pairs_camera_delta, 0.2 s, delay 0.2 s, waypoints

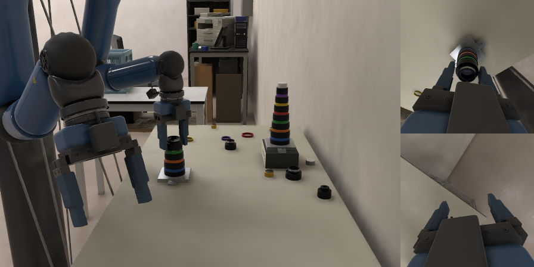R -126 104 591, 29 96 -3, -75 21 -63, 94. L -77 26 1178, 2 95 30, -82 18 -54, 57. Base. Camera 480, -1 -95 -30

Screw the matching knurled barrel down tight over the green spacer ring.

R: position x=+0 y=+1 z=+0 rotation rx=+0.3 ry=-0.1 rz=+0.0 | L: position x=+0 y=+0 z=-1 rotation rx=-0.7 ry=-49.0 rz=-15.3 | base forward=+0 left=+0 turn_left=-0.1
